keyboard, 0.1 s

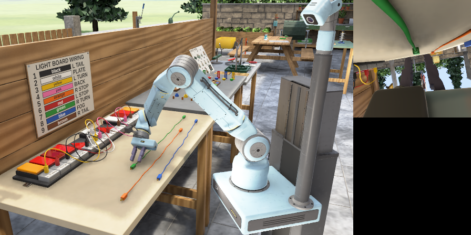R -177 590 1164, -25 65 -72, 94 0 -34, 22. Base. Camera 1460, 0 33 94, 100 0 0

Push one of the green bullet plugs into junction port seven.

> a1 f3 s4
